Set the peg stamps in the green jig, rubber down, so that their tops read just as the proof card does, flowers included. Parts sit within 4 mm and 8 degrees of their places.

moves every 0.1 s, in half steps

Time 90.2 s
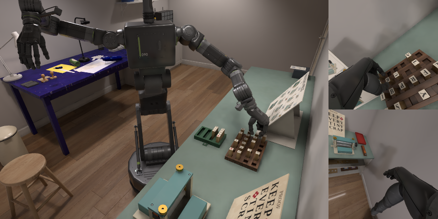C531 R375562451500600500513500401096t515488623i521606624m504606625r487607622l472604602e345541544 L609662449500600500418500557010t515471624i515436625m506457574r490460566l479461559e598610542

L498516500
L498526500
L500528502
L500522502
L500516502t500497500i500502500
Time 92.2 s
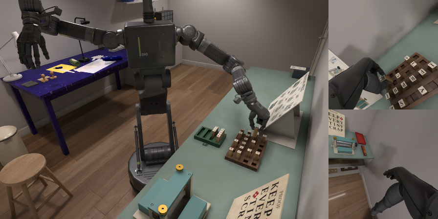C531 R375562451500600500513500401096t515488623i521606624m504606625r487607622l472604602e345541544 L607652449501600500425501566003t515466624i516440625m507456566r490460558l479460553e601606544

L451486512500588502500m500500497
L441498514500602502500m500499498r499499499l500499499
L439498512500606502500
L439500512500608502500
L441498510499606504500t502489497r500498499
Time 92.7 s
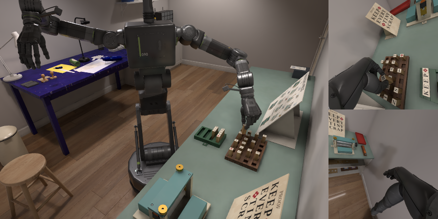C531 R375562451500600500513500401096t515488623i521606624m504606625r487607622l472604602e345541544 L593651452501600501498499600003t515466624i516440625m507455563r490458556l478458551e607598552

L442500509499604504500
L440498508499604504500
L438500510500606502500
L438498510500608502500
L435500511502610502500
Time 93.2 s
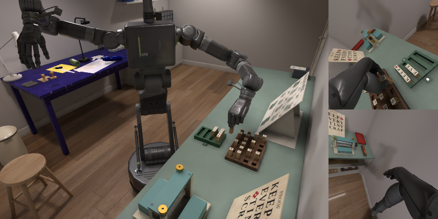C531 R376562451500600500513500401096t515488623i521606624m504606625r487607622l472604602e345541544 L578651454500600500577500564003t515466624i516440625m507455563r490457556l478458551e604600544

L436498509502610502500
L435500511502610500500
L435500511502612500500
L439500512502604498500
L443500511502596498500
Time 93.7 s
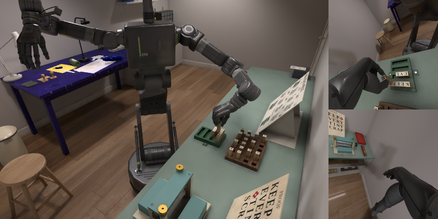C531 R375562451500600500513500401096t515488623i521606624m504606625r487607622l472604602e345541544 L564651457500600501599500486003t515466624i516440625m507455563r490457556l478458551e592602523

L458510509502574498500
L474526508502548500500
L494542513500524500500
L509550518e499512506
L515542519e506510511
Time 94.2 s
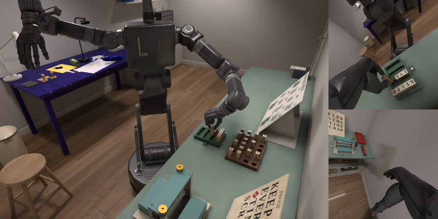C531 R375562451500600500513500401096t515488623i521606624m504606625r487607622l472604602e345541544 L557658459501600501582500443003t515466624i516440625m507455563r490457556l478458551e585604516

L510528514e507506509
L503512507
L502502502
L502498500500500500500
hold
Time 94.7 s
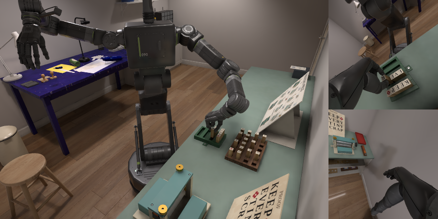C531 R375562451500600500513500401096t515488623i521606624m504606625r487607622l472604602e345541544 L558662461501600501582500443003t515466624i516440625m507455563r490457556l478458551e585605517

hold
L502500502
L503502505504500501500
L505506507
L503510505
L502512502
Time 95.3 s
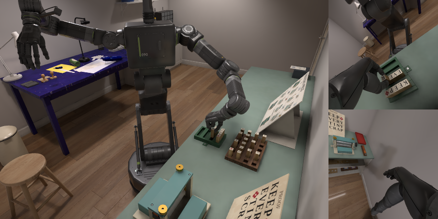C531 R375562451500600500513500401096t515488623i521606624m504606625r487607622l472604602e345541544 L559663462501600503582501443003t515466624i516440625m507455563r490457556l478458551e585605517

L502512502
L504510503
L504510503t500490497i502511496
L502510502
L499510504498500500500
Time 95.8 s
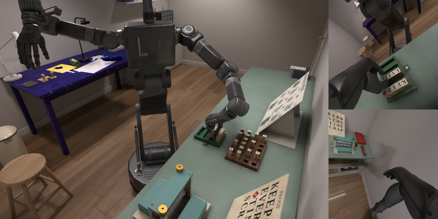C531 R375562451500600500513500401096t515488623i521606624m504606625r487607622l472604602e345541544 L559666462501600503582501443003t515466624i516440625m507455563r490457556l478458551e584606517

L499510504498500498500
L502506502498500498500
L502504502
hold
hold
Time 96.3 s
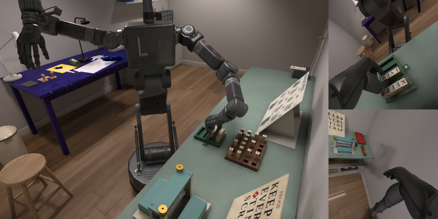C531 R375562451500600500513500401096t515488623i521606624m504606625r487607622l472604602e345541544 L559668462502600502582500443003t515466624i516440625m507455563r490457556l478458551e584607518

hold
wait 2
L502498502
hold
hold
L500498502t501493498i501507498
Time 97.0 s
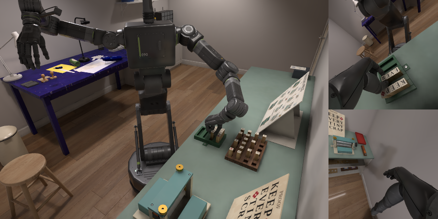C531 R375562451500600500513500401096t515488623i521606624m504606625r487607622l472604602e345541544 L559668462502600502582500443003t515466624i516440625m507455563r490457556l478458551e584607518

Lt500499500i500501500
Lt500501500i500499500
Lt500501500i500499500
Lt500502500i500498500
hold
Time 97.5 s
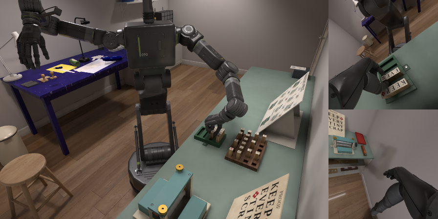C531 R375562451500600500513500401096t515488623i521606624m504606625r487607622l472604602e345541544 L558668462502600502582500443007t515468624i516437625m507455563r490457556l478458551e584607518

hold
Lt500502500m500502503r500502504l501502502
L502494502m500502505r500501503l501502503
L502484502m500501508r500502507l501502506
L508470501498496500500i499499500r500500504
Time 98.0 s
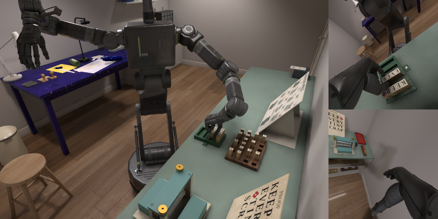C531 R375562451500600500513500401096t515488623i521606624m504606625r487607622l472604602e345541544 L558666462502600502582500443009t514470624i516436625m507457570r490459561l479461556e585606518

L521454497498486502500m500500504r500500504
L543452495494470501500m500500502r500500502l500500502
L575466490489448502500m500500502r500500502l500500502
L602486487488428502500
L618496483484416501500m499499502r500501501l500500501
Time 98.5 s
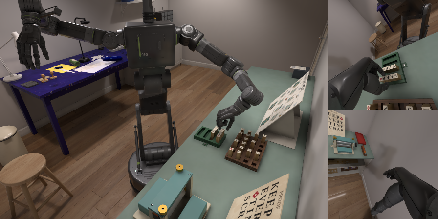C531 R375562451500600500513500401096t515488623i521606624m504606625r487607622l472604602e345541544 L574659459502600496598497480009t514470624i515435625m507457573r490459565l479461559e594603527

L623498482482412497500r500501501
L623500482483410493500e547484573
L623500480483408491500
L621500478486408489500r500500501
L615502479486414487500
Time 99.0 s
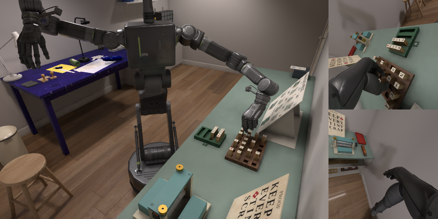C531 R376562451500600500513500401096t515488623i521606624m504606625r487607622l472604602e345541544 L602659455513598489588494547010t514470624i515435625m506456574r490460566l479461559e604600543

L607508479488420486500
L586514482492434488500
L557514487495456491500
L528510492497478495500
hold
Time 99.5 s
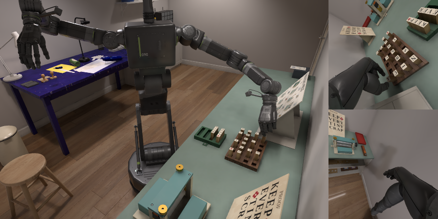C531 R376562451500600500513500401096t515488623i521606624m504606625r487607622l472604602e345541544 L621661451525596492555492583010t514470624i515435625m506456574r490460566l479461559e605599547

L502502500500498498500
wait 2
L498498500
hold
L498500500
L498508500
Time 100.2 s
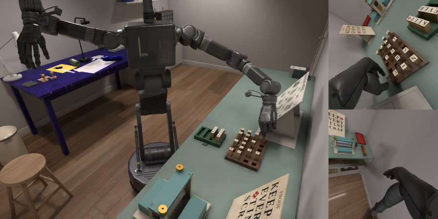C531 R376562451500600500513500401096t515488623i521606624m504606625r487607622l472604602e345541544 L621661451526596493555491583010t514470624i515435625m506456574r490460566l479461559e605599547

L498518500
L498526500
L500526500
L500522500
L500512500t501496500i501504500
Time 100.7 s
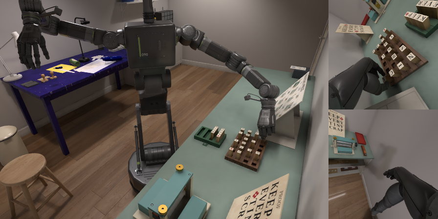C531 R376562451500600500513500401096t515488623i521606624m504606625r487607622l472604602e345541544 L621667451526596493555491583010t514470624i515435625m506456574r490460566l479461559e604602546

Lt501495500i501505500
L500500500i500505500
Lt500498500i500503500
Lt500496499i500504499m500500499r500500499
Lt501491497i502508497m500500497r500500497l500500498
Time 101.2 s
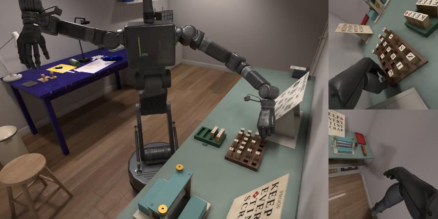C531 R375562451500600500513500401096t515488623i521606624m504606625r487607622l472604602e345541544 L620668451526596493555491583005t515468625i515439626m506456574r490460566l479461559e604602545

Lt501487496i502512496l501500497
Lt501488496m500500497r500500497
L500496502i501512496m500500497r500500497l501499497
L500486502m500500497r500500497
L502466502m500500497r500500497l500500498
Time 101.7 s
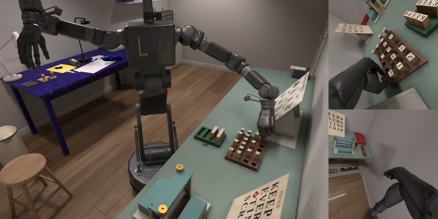C531 R376562451500600500513500401096t515488623i521606624m504606625r487607622l472604602e345541544 L620667451526596493555491583003t515466624i516440625m506456569r490460561l479460555e604602546

L500436500m500500497r500500497l500500498
L492420499500494500500e522460516
L476424500500484500500m500500497r500499497l500499498
L453448504500470500500
L426472504500454500500i502512496m500500497e507496519
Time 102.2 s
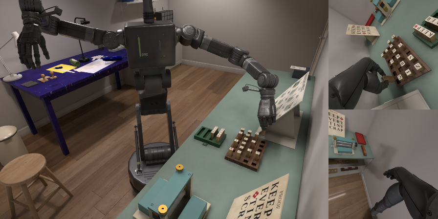C531 R376562451500600500513500401096t515488623i521606624m504606625r487607622l472604602e345541544 L618653451527596494549491587003t515466624i516440625m506456566r490459558l479460552e608594550

L410490503500442500500r499499499l500499499
L396498503500430500500
L390498502500424500500
L382500501500420500500m500499499r500499499
L380498502500416498500
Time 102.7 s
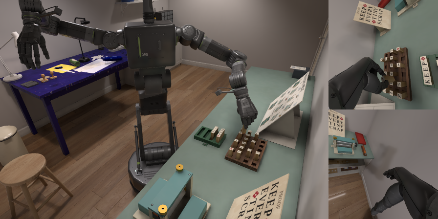C531 R375562451500600500513500401096t515488623i521606624m504606625r487607622l472604602e345541544 L591651453526596511492491599003t515466624i516440625m506455563r490458556l478458551e604602546

L374498503500412498500
L376498504500412498500
L382500505502418500500
L398500505502428498500e402536417
L418506505502442498500e437498429
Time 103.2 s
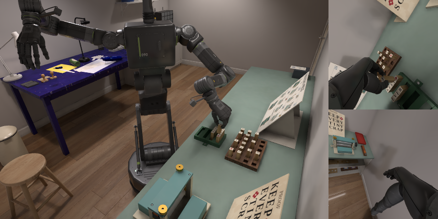C531 R375562451500600500513500401096t515488623i521606624m504606625r487607622l472604602e345541544 L562651454513596524430492571004t515466624i516440625m506455563r490457556l478458551e582616525

L444518505502460498500e464482447
L470534507502474500500e482488473
L495548515
L507548517
L511536516
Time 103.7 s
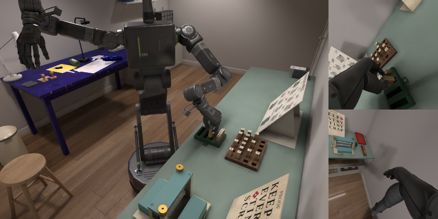C531 R375562451500600500513500401096t515488623i521606624m504606625r487607622l472604602e345541544 L554658456509596527417492555004t515466624i516440625m506455563r490457556l478458551e578616520

L507520509
L503506505
hold
hold
hold
